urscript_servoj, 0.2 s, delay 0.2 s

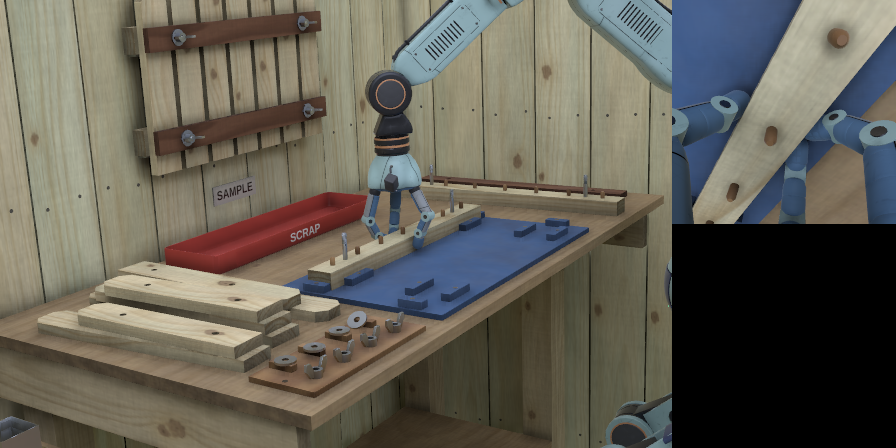R joints -27 30 91 -4 50 39, 449 250 26, -4 2 -100, 99 -16 -4, 35, tips 0 -36 146, 10 18 140, -10 18 140. Torso joints 167. Base. Camera -211 1766 467, 44 -86 -24, -89 -44 -6
servoj([-0.4783, 0.5223, 1.5949, -0.0733, 0.8788, 0.6847])
rq_move(192)
set_thumb([0.000, -0.036, 0.146])
set_index([0.010, 0.018, 0.140])
set_middle([-0.010, 0.018, 0.140])
set_torso([0.167])
set_base([0.000, 0.000, 0.0000])

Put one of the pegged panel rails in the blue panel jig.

servoj([-0.4793, 0.4826, 1.5849, -0.0716, 0.9281, 0.6775])
rq_move(132)
set_thumb([0.000, -0.044, 0.147])
set_index([0.039, 0.028, 0.147])
set_middle([-0.039, 0.028, 0.147])
